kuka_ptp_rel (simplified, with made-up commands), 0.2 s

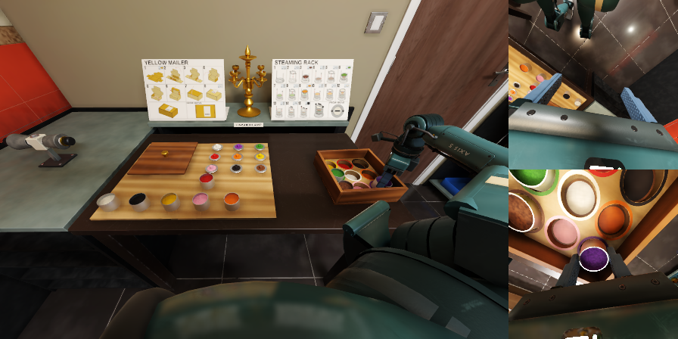R joints 115 112 -114 91 -99 89 -38, 237 -641 60, 0 0 -100, 32 -95 0, 50. L joints 4 136 40 113 150 -100 45, 263 235 419, 0 0 -100, 0 100 0, 110. Torso joints 331. Base. Head -30 42. Camera 102 -42 486, 64 -37 -67, -50 -87 0

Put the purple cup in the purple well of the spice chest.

R: PTP_REL {A1 -0.29, A2 -0.06, A3 -0.86, A4 -0.22, A5 0.12, A6 -1.15, A7 -0.03}
R: GRIP(39.7)
